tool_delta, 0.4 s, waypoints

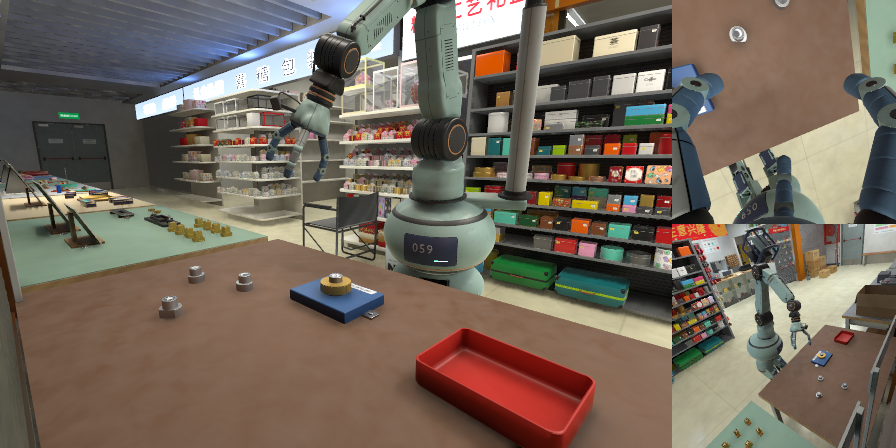R -99 29 785, -41 91 8, 0 -9 100, 120, tips 0 -68 147, 59 34 147, -59 34 147. Base. Camera 280, 0 20 98, 100 1 0

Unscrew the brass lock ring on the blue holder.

R434403515505474508471t500511500i484491500m516491500 B500500500
